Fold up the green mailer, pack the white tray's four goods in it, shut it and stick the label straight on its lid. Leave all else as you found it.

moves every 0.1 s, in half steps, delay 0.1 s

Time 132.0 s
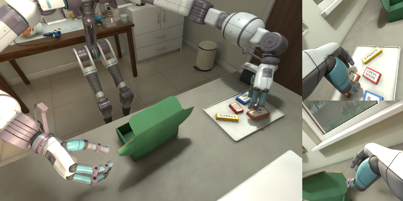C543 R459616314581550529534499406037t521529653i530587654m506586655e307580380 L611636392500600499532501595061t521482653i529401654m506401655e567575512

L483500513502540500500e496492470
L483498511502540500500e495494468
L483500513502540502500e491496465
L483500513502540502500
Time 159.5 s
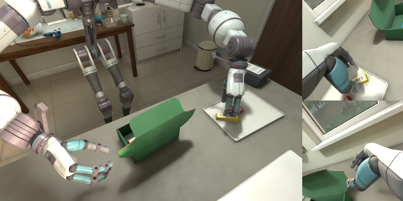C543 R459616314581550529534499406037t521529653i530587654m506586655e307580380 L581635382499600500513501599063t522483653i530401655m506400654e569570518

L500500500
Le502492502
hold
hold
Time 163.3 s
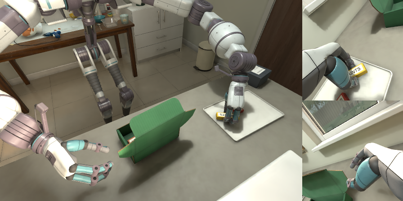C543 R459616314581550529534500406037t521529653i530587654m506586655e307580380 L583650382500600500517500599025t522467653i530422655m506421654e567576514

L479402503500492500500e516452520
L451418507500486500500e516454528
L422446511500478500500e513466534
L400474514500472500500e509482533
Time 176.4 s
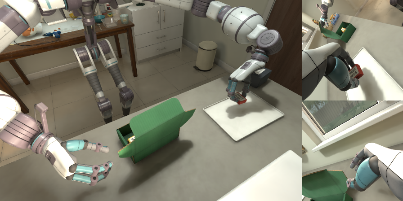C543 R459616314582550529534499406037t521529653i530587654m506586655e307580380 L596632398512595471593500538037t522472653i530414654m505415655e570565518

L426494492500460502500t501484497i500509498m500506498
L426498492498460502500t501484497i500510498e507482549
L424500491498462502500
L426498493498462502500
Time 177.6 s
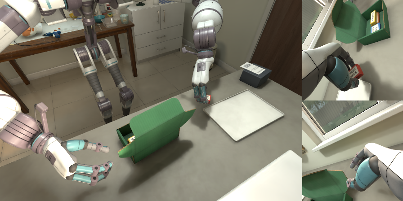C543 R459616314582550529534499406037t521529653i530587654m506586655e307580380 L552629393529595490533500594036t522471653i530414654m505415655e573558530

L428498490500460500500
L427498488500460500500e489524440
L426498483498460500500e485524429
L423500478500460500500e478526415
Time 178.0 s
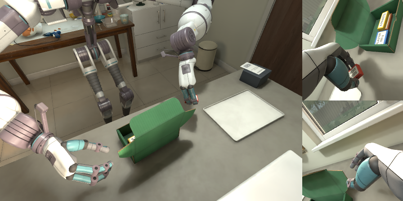C543 R459616314581550529534499406037t521529653i530587654m506586655e307580380 L537628391531595498505500600036t522471653i530414654m505415655e571564521

L421502470500460500500e469530401
L419502459500460500500e460530388
L416508446502462500500e449532374
L413508433502462500500e435530362
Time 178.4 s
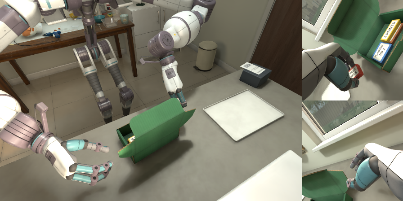C543 R459616314581550529534499406037t521529653i530587654m506586655e307580380 L522628386529595506476501597036t522471653i530414654m505415655e565570502

L410510424502464498500e423530360
L415514423500466498500e416528370
L434534438500474498500e425530403
L459554456500482498500e444532440
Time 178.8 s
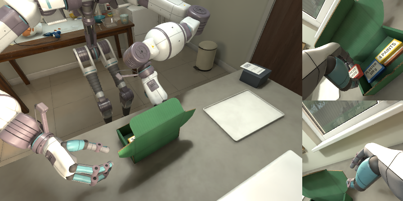C543 R459616313581550529534500406037t521529653i530587654m506586655e307580380 L504631371526595514452500588036t522471653i530414654m505415655e551576475

L485568476e467534474
L498572491500498500500e482534496
L503556497e493524505
L500534498
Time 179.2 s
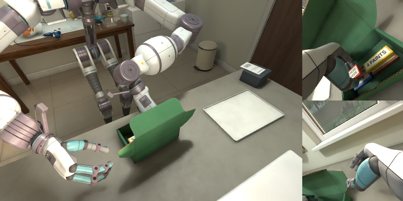C543 R459617314581550529534500406037t521529653i530587654m506586655e307580380 L499643365526595517445500583036t522471653i530414654m505415655e543583467

L500516500t501486497i500508498m501505498
Lt500489498i500507499m501504499
Lt501488498
Lt501489498
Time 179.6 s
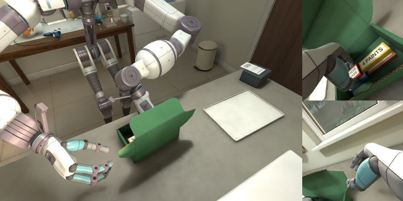C543 R459616314582550529534499406037t521529653i530587654m506586655e307580380 L499647365526595517445500583037t522471653i530414655m506415655e542584467

L500502500t500492499i500505499m500503499
Lt500497500i500502500m500501500
Lt499500500i500499500m500499500
Lt500500499
Lt500501500i500499500m500499500
Li500499500m500499500
Lt500503500i500497500m500497500
Lt500504500i500495500m500494500
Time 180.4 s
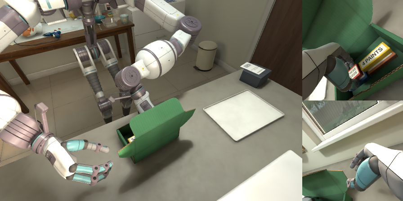C543 R459616314581550529534499406037t521529653i530587654m506586655e307580380 L499648365526595517445500584041t521474653i530412655m506413655e542584467

Lt500503500m500496500
Lt500501500i500498500
L500498500t500499500
L500488500
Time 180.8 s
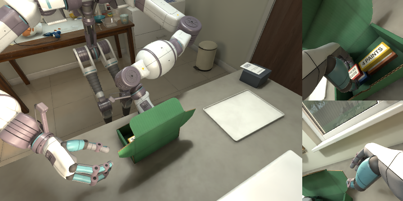C543 R459616314582550529534499406037t521529653i530587654m506586655e307580380 L499648365526595517445500584049t521477653i530408655m506408655e542585467

L500474502500500502500
L501454504491500512500
L502440509484500525500
L507434514480500532500e546492562
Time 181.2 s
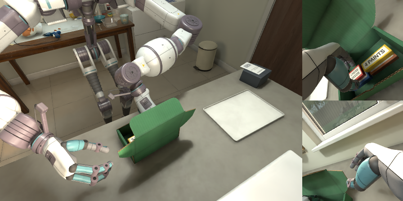C543 R459616313582550529534500406037t521529653i530587654m506586655e307580380 L499643365523596515445500584048t521476653i530408655m506408655e544583469

L514436518478498534500e548494570
L533446528478496534500e552500590
L550460540478496534500e555508611
L574470554478494532500e557506636
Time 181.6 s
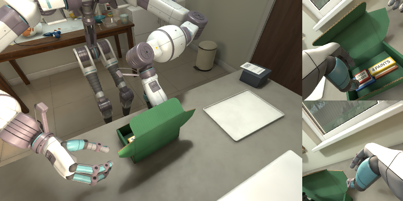C543 R459616314582550529534499406037t521529653i530587654m506586655e307580380 L501630368501600500444501583048t521476653i530408655m506408655e553583483

L590478563478494532500e552504649
L596482565478492534500e545498656
L591486560478492534500e532496647
L578486536476492532500e520496621
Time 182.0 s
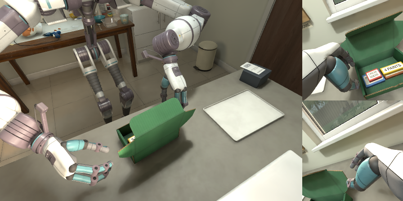C543 R459616314581550529534499406037t521529653i530587654m506586655e307580380 L516624379479596484440501580048t521476653i530408655m506408655e564583512

L567490513475492529500
L555494492475490529500
L550494478475490529500
L544494469475490529500
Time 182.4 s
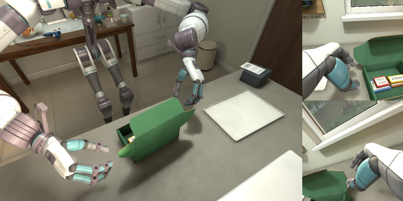C543 R459616314582550529534499406037t521529653i530587654m506586655e307580380 L530621383461585466436501577048t521476653i530408655m506408655e566583532

L539496462473488527500
L536498459473488527500
L536498459473488527500e488530499
L538496459473488527500
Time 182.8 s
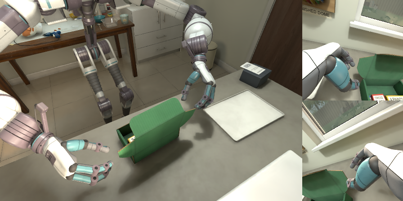C543 R459616314581550529534499406037t521529653i530587654m506586655e307580380 L537619375449569449430501572048t521476653i530408655m506408655e564589535

L533498462476490525500
L520498474484494517500
L508498490
hold
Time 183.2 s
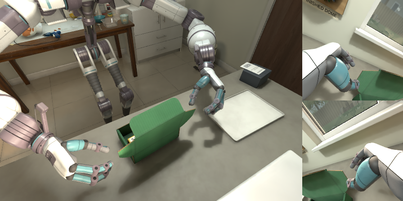C543 R459616314581550529534499406037t521529653i530587654m506586655e307580380 L544617367442550436426500567048t521476653i530408655m506408655e562594533

L500502502500498500500
hold
hold
R520502504500502500500t500501500i500499500m500499500 L486500489t500498500i500503500m500503500
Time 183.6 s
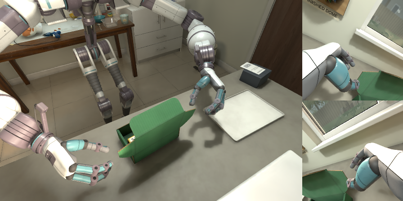C543 R459616314582550529534499406037t521529653i530587654m506586655e307580380 L544617367442550435425500566048t521476653i530408655m506408655e561595534

R537504510500506500500t500503500 L471500481t500495500i500506500m500506500
R542504516t501507499i500497499m500497499 L466500478t500495500i500506500
R533502516t500501500i500500501m500499500 L473498482t500495500i500504500
R529500519i500500501 L473498484i500503499m500502499
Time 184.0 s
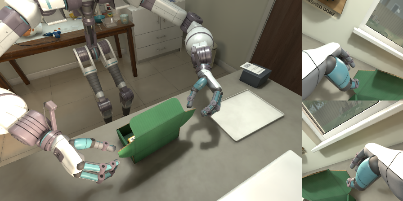C543 R465617315582550527531500405033t521532653i530585654m506585655e310583379 L540617364443550435425500566039t521472653i530413655m506413655e560598531

R525500518t500497500m500501500 L475500484t500493499i500506499m500503499
R514500509t500498500 L484500490t500501500i500501500m500501500
R505500503i500500499 Lt500501500i500499500
Lt500502500
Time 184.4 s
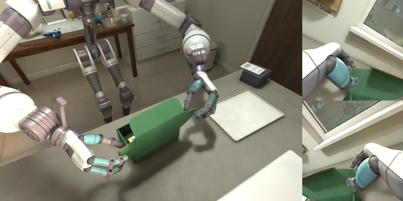C543 R469617318582550527531500405034t521531653i530585655m506585654e313586379 L535617361443550435425500566030t522467653i530418654m506416654e558601527

hold
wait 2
Rt500503500i500498500m500497500 Lt500497500i500503500m500504499
Rt500504500i500496500m500495500 Lt500496500i500504500m500506499
Rt500504500 Lt500496500i500504500m500505500
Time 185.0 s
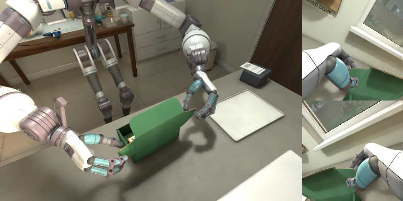C543 R469617318582550527531499405033t521531653i530585654m506585654e313586379 L535617361443550435425500566033t522469653i530416654m506416655e557601527

Rt500504500i500496500m500495500 Lt500496500i500504500m500504500
Rt500503500i500496500m500495500 Li500504500m500504500
Rt500503500i500496500 Lt500497500i500504500m500505500
Rt500503500i500496500m500495500 Lt500497500i500504500m500504500
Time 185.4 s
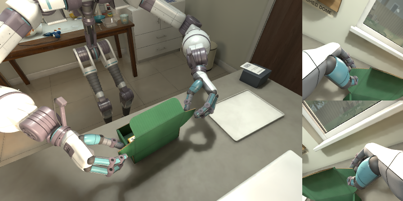C543 R469617318582550527531499405023t522536653i530580654m506578654e313586379 L535617361443550435425500566022t522464653i530421654m506422654e557601527

Rt500504500i500496500m500495500 Lt500497500i500504500m500504500
Ri500496500m500495500 Lt499497500i500504500m500505500
Rt500504500i500496500m500495500 Lt499497500i500504500
Rt500504500i500496500m500495500 Lt500496500i500505500m500505500
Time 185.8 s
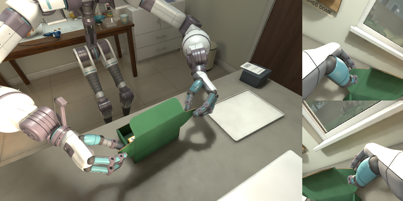C543 R469617318582550527531499405013t522540653i530575654m506572654e313586379 L535617361443550435425500566014t522460653i530426654m506428654e557601527

Ri500496500m500495500 Lt500496500i500505500m500505500
Rt499504500i500496500m500495500 Lt500496500i500505500m500505500
Rt499504500i500496500 Lt500496500i500505500m500504500
Rt500504500i500495500m500499500 Lt500496500i500504500m500501500
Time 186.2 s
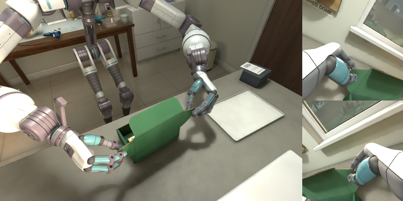C543 R469617318582550527531499405004t522544653i530571654m506567655e313586379 L535617361443550435425500566004t521456653i530431655m506433655e557601527

Rt500499500i500495500 Lt500497499i500502499m500501499
Rt500503499i500499499m500498499 Lt501491497i499505497m500503498
Rt501510497i500496498m500495498 Lt502486495i499509496m500505497
Rt501516494i500493496m500494497 Lt502485495m500505497
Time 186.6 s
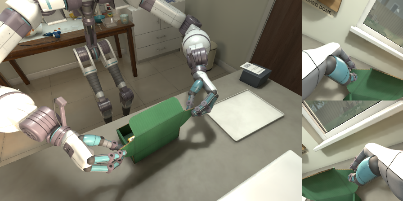C543 R469617318582550527531499405001t522545653i530567655m506566655e313586379 L535617361443550435425500566000t521455653i530434654m506434654e557601527

Rt501517494i500491496m500494497 Li500509496m500506497
Rm501493497 Lt501486495
Rt501515495 Lm501506498
Li500509497
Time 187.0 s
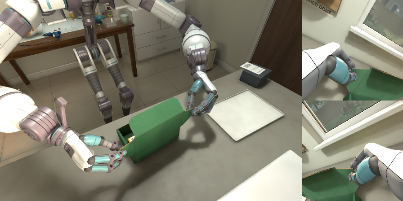C543 R470617319582550527531500405000t522547653i530566654m506565654e313587379 L535617361442550435425500566000t522453653i530434654m505435654e557601527

Ri499492497
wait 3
R500498500
hold
hold
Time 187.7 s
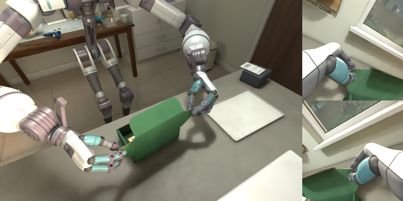C543 R470617318582550527531500405000t522547653i530566654m506565655e313586379 L535617361443550435425500566000t522454653i530434654m506435654e558601527

R501498513500510500500e498532518 L491500504500490500500
R499498522500522500500e499570539 L483498511500478500500
R497498530500530500500 L476498515500470500500
R499498533500530498500 L472496514500468500500e451570501
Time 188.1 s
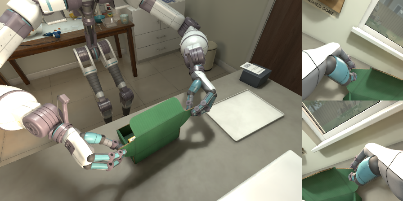C543 R469617320584551521525500403000t521548652i530567654m506565655e312592383 L534617362447550432421500561000t521453652i530435654m506435654e555606528

R502498535500534498500 L466496513500466500500
R506498538500538500500 L462498512500464500500
R511498543500540500500 L459498509498460502500
R513496542498540498500 L457496507498460500500e423572460
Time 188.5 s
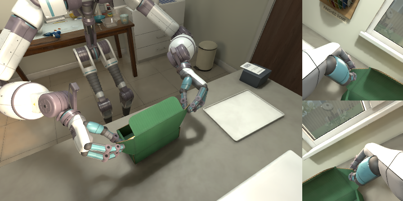C543 R468616325586551501501500400000t521548652i530567654m506565655e315610393 L530616365465551421409500541000t521452652i530434654m506435654e544620528

R517498541498538498500 L454496502500460500500e423562450
R519498541500538500500 L455496500500460500500e425554442
R521500542500538500500 L453498498500462500500t502487496i499512496
R524502540500536500500e586564538 L454502496500464500500
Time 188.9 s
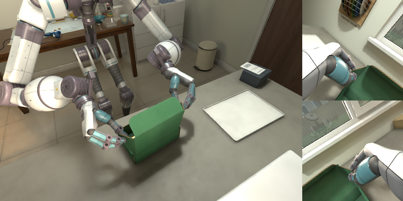C543 R469615331583550477473500404000t522547653i530568654m506564654e327627403 L524616366488550414401500514000t521453652i530433655m506436654e529632519

R523504542500534500500e584554535 L453502498500466500500
R519508543498532500500e576548538 L452506502498468500500
R505520548495520495500e531538546 L453518516495480497500i499512495m500503499
R491530549492506492500e483526549 L459530528491494496500
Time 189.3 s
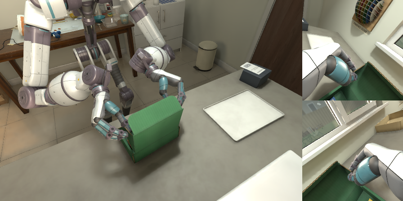C543 R471616337575550456450499414000t523547653i530569654m506565654e343639411 L517616367510549414401500488000t522455653i530432655m506436654e514640508

R486538546492498492500e458518548 L464536531489502495500
R488536536492496492500 L471536526489504495500
R491536529490494490500 L479534520487504495500
R490540526490494490500 L483538521487504495500
